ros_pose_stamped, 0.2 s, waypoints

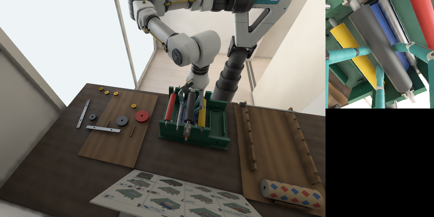R 501 -247 118, 0 0 -100, -86 -50 0, 41, tips 0 -23 199, 27 17 203, -21 13 198. Base. Camera 947 -266 644, -61 -17 -77, -22 97 -4
pose: {position: {x: 0.5008, y: -0.2466, z: 0.1184}, orientation: {x: -0.867, y: 0.498, z: 0.002, w: 0.001}}
gripper: {position: 0.0406}
thumb: {thumb_x: 0.0000, thumb_y: -0.0235, thumb_z: 0.1987}
index: {index_x: 0.0265, index_y: 0.0169, index_z: 0.2026}
middle: {middle_x: -0.0215, middle_y: 0.0132, middle_z: 0.1985}
base: {forward: 0.0000, left: 0.0000, turn_left: 0.000}

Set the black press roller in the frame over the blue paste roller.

pose: {position: {x: 0.5014, y: -0.2464, z: 0.1088}, orientation: {x: -0.867, y: 0.498, z: 0.003, w: -0.004}}
gripper: {position: 0.0261}
thumb: {thumb_x: 0.0000, thumb_y: -0.0182, thumb_z: 0.1975}
index: {index_x: 0.0138, index_y: 0.0082, index_z: 0.1993}
middle: {middle_x: -0.0152, middle_y: 0.0123, middle_z: 0.1972}
